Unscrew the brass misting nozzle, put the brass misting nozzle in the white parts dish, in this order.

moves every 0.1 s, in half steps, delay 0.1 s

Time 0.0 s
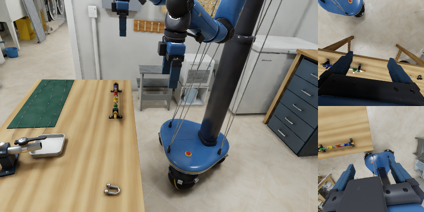C533 R458557482500600500482500598094e514518536 L510571399500600500518500402094e562538455

hold
B501503496
B505513487
B511525475
B516535463
R495504488 B520544454
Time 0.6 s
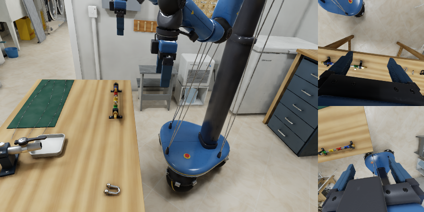C533 R453556483499600499490501599094e513518531 L499570396500600499510499401094e554538446

L495506491 B523551448
B525554443
B525554442
B524552444
B522547449
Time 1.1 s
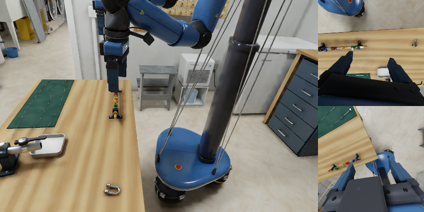C533 R436557480500600500511500599094e505518516 L462571385500600500489500401094e528538424

B519540456
B514532466
B509521478
B503509490
hold
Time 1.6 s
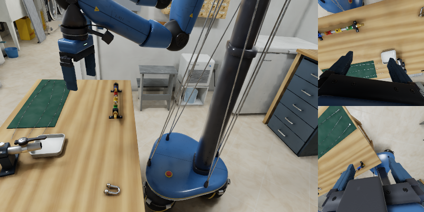C533 R426557481500600500522500598094e500518509 L442572384501600500478501402094e512538416

hold
hold
hold
hold
L501514509501526498460
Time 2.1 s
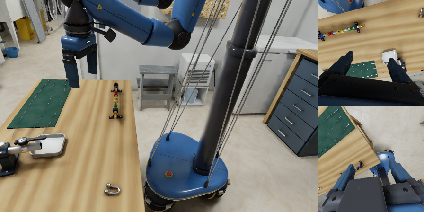C533 R428557482500600500522500598094e500518509 L444571385500600500478500402094e513538416

L508522526500554500460
L514518543500576500460
L520512556500594500500
L521520565502602501460
L521532571502604501460
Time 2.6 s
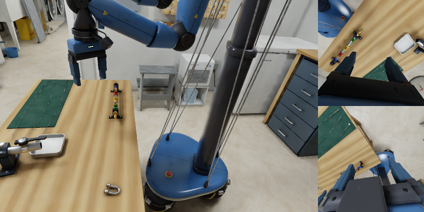C533 R428556482500600500522500598094e500518509 L447576397500600500416500445064e520539421

L520536573500602500460
L520534573500602500466
L521534576502604501500
L523534577502602501500
L525536573502602501500
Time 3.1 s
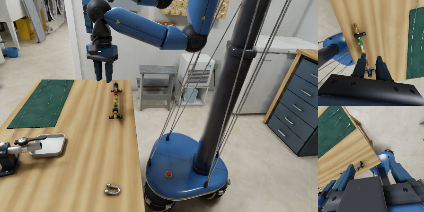C533 R427557482500600500522500598094e500518509 L453587418500600500409500540020e532540425

L522538568502602501500
L516540555502600501500
L511540540502592501500
L506534524502572501500
L503524514500552500500
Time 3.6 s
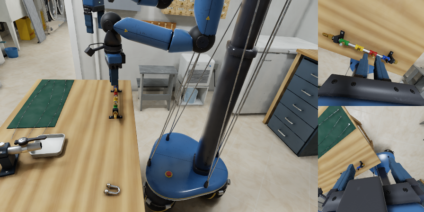C533 R427557482500600500522500598094e500518509 L457597432500600500473500596020e537540425

L504512508500528500500
L501502503
hold
hold
L501510503500502500500
L503520503500504500500
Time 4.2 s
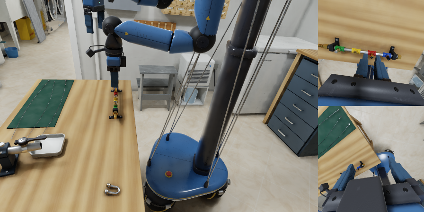C533 R428557482500600500522500598094e500518509 L457599433500600500486500599020e537540425

L503522503
L503520503
L501514503
L500510500500500500495
hold
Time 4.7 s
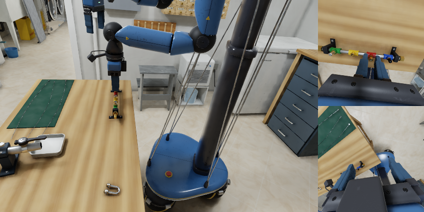C533 R428557482500600500522500598094e500518509 L458604434500600500487500599020e537540424

hold
L500498500500500500495
hold
L502500501500500500497
hold
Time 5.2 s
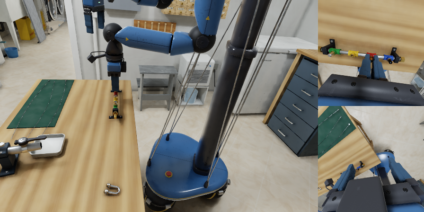C533 R428557482500600500522500598094e500518509 L458605434500600500487500599009e537540424

hold
L500500500500494500500
L500500500500462500497
L500500500500426500500
L500500500500404500500
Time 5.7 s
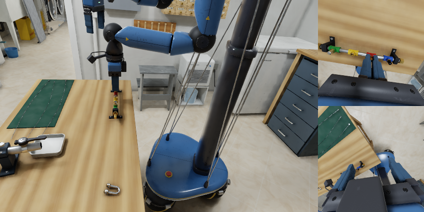C533 R428557482500600500522500598094e500518509 L458605434500600500467500594008e537540424

L500500500500394500500
L500500500500392500500
L500500500500390500500
L500500500500390500500
L500500500500390500500
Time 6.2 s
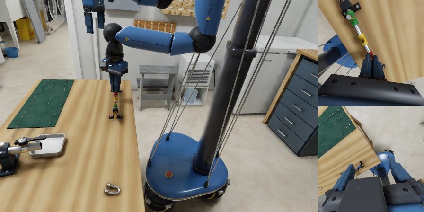C533 R428557482500600500522500598094e500518509 L458605434500600500402500521008e537540424

L500500500500390500500
L500500500500390500500
L500500500500390500500
L500500500501390498500
L500500500501390498500
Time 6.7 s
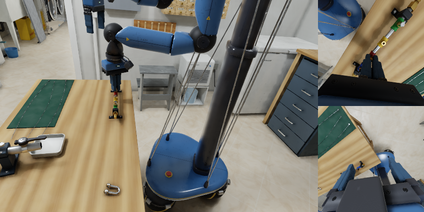C533 R428557482500600500522500598094e500518509 L458605434500600500434500425008e537540424

L500500500498390499500
L500500500498390499500
L498500499500390500500
L498500499500390500500
L498500499500390500500
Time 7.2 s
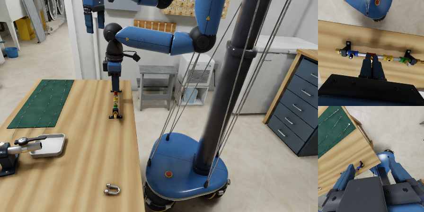C533 R428557482500600500522500598094e500518509 L458604434500600500534500406008e537540424

L498500499500390500500
L498500499500390500500
L501498498500390500500
L501498498500390500500
L501498498498390499500
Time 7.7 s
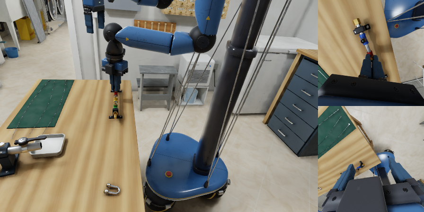C533 R427557482500600500522500598094e500518509 L458604434500600501599500484008e537540424

L501498498498388499500
L501498498500390500500
L501496498500392500500
L501494498498398499500
L501494498498412499500
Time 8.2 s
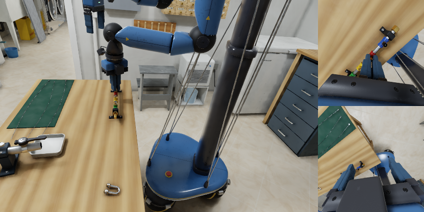C533 R427557482500600500522500598094e500518509 L458604434500600501563499578008e537540424

L501494498500448500500
hold
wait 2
L501496498
L501498498500502500508
hold
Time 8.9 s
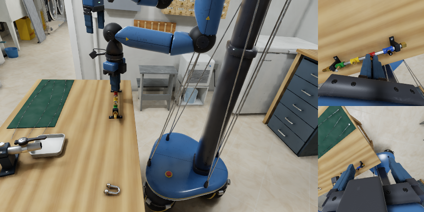C533 R427557482500600500522500598094e500518509 L458604434500600501535499594008e537540424

hold
hold
hold
hold
L501500503498506499500
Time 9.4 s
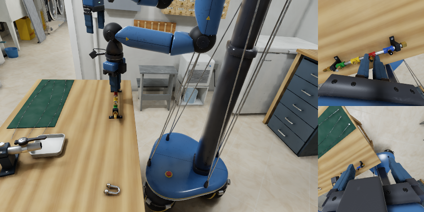C533 R428557482500600500522500598094e500518509 L458604433500600501535499594016e537540424

L501500503500540500500
L500500500500578500500
L501500498500598500500
L500500500500604500500
L500500500502602501500
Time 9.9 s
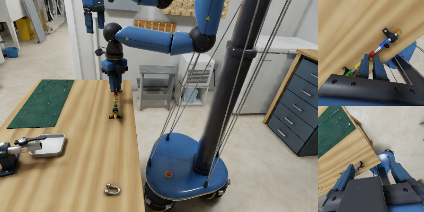C533 R428557482500600500522500598094e500518509 L458604434501600500582500557016e537540424

L500498500502590501495
L500498500500554500500
hold
L502500501500502500500
hold
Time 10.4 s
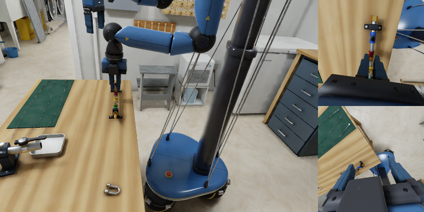C533 R428557482500600500522500598094e500518509 L458604434501600500600499506011e537540424

L500500500500500500497
hold
L500500500500500500497
hold
hold
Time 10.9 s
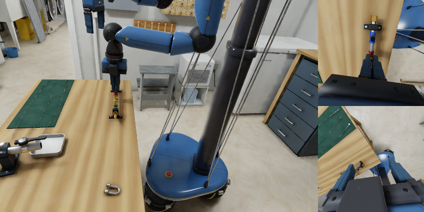C533 R428557482500600500522500598094e500518509 L458604434501600500600499506008e537540424

L500500500500494500500
L500500500500460500500
L500498500500424500500
L500498500500402500500
L500496500500392500500
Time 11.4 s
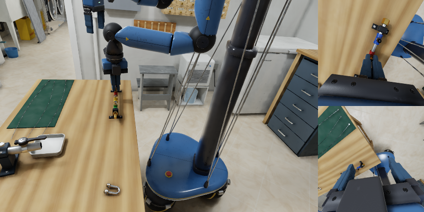C533 R428557482500600500522500598094e500518509 L458604434501600501584499554008e537540424

L500496500498396499500
L500496500498410499500
L500498500500448500500
L500498500500482500500
hold
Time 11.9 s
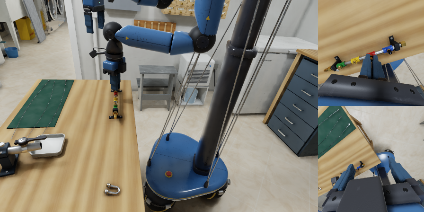C533 R428557482500600500522500598094e500518509 L458604434501600500535499594008e537540424

hold
hold
hold
L502500501
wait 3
L502486501
L500470500
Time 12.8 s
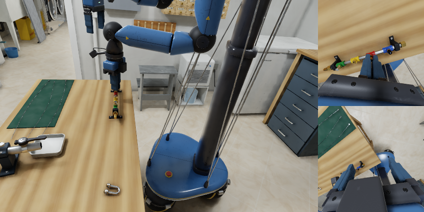C533 R428557482500600500522500598094e500518509 L458602434501600500535500594008e537540424

L493458489
L487454472
L472470443
L458490417
L454502404
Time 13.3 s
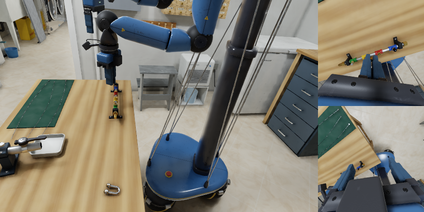C533 R428557482500600500522500598094e500518509 L452594422500600501535499594008e531540425

L452504404
L452506404
L454506404
L454504404
L454504404
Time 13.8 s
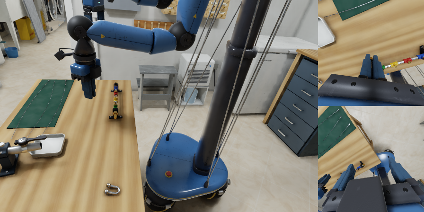C533 R428557482500600500522500598094e500518509 L439595395501600501535499594008e515538419

L452506404
L452508404
L455516407
L457528414
L467542433
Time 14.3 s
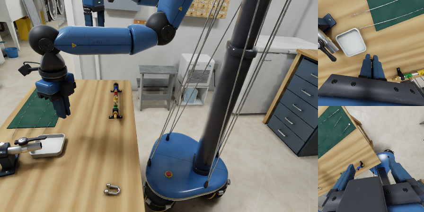C533 R427557482500600500522500598094e500518509 L426600369501600501535499594008e496530405

L477550453
L487544472
L491532484
L496516494
hold
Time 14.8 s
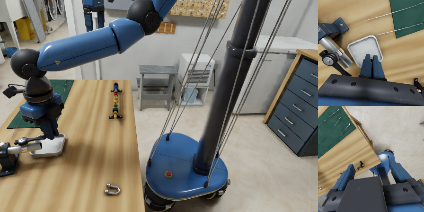C533 R427557482500600500522500598094e500518509 L422610361501600501535499594008e487523398

L500500500
hold
hold
L500514500
L500526500
L500522500
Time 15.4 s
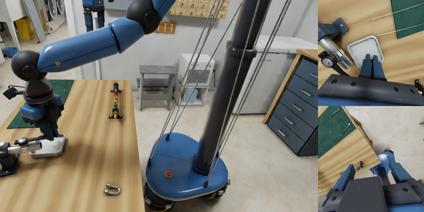C533 R428557482500600500522500598094e500518509 L422612361501600500535499594008e485522397

L500514500
L501506498
hold
L502502501
hold
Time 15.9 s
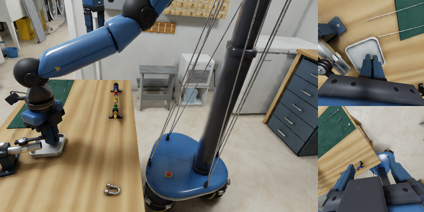C533 R428557482500600500522500598094e500518509 L422615361500600500535500594008e484521397

L502502501500500500510
hold
hold
hold
hold
